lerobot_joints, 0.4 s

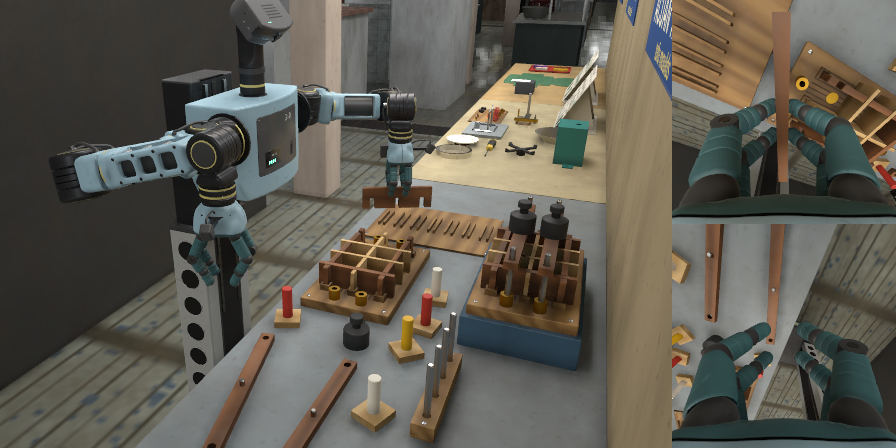R joints 90 115 -73 119 -81 105 -15, 273 -498 216, 0 0 -100, -94 -34 0, 26, tips 19 -21 131, 19 21 131, -19 21 131, -19 -21 131. L joints 82 48 -73 122 -89 103 10, 386 146 169, 0 1 -100, 45 -89 -1, 5, tips 18 9 130, 19 -12 131, -19 -12 130, -19 10 130. Torso joints 685. Base. Camera 797 -1253 693, -36 85 -39, 92 39 0
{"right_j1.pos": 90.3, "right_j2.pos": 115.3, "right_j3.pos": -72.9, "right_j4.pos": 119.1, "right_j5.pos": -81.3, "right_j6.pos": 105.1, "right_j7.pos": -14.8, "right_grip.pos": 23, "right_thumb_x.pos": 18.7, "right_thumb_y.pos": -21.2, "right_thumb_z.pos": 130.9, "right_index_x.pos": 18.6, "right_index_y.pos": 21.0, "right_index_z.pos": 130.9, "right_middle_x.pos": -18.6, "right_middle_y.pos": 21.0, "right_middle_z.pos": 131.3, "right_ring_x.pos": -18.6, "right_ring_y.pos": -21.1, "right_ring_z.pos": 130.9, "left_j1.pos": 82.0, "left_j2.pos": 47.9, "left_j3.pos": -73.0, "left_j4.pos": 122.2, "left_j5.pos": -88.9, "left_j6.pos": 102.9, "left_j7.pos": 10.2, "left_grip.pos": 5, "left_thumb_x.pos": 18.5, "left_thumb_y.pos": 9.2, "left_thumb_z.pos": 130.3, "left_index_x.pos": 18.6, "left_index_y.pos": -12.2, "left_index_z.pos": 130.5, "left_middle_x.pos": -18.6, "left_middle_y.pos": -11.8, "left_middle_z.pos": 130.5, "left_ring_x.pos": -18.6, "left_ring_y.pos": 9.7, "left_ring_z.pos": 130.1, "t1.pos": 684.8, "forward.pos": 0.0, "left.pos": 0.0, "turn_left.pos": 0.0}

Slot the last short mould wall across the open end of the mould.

{"right_j1.pos": 90.4, "right_j2.pos": 115.2, "right_j3.pos": -72.5, "right_j4.pos": 119.0, "right_j5.pos": -81.1, "right_j6.pos": 105.5, "right_j7.pos": -14.7, "right_grip.pos": 23, "right_thumb_x.pos": 18.8, "right_thumb_y.pos": -21.3, "right_thumb_z.pos": 130.7, "right_index_x.pos": 18.6, "right_index_y.pos": 21.3, "right_index_z.pos": 130.9, "right_middle_x.pos": -18.6, "right_middle_y.pos": 21.8, "right_middle_z.pos": 131.1, "right_ring_x.pos": -18.6, "right_ring_y.pos": -21.2, "right_ring_z.pos": 130.7, "left_j1.pos": 84.3, "left_j2.pos": 35.7, "left_j3.pos": -76.2, "left_j4.pos": 118.2, "left_j5.pos": -89.5, "left_j6.pos": 102.3, "left_j7.pos": -1.9, "left_grip.pos": 0, "left_thumb_x.pos": 18.4, "left_thumb_y.pos": -14.0, "left_thumb_z.pos": 116.8, "left_index_x.pos": 18.6, "left_index_y.pos": 22.9, "left_index_z.pos": 107.7, "left_middle_x.pos": -18.6, "left_middle_y.pos": 23.0, "left_middle_z.pos": 107.8, "left_ring_x.pos": -18.6, "left_ring_y.pos": -21.8, "left_ring_z.pos": 108.6, "t1.pos": 682.7, "forward.pos": 0.0, "left.pos": 0.0, "turn_left.pos": 0.0}
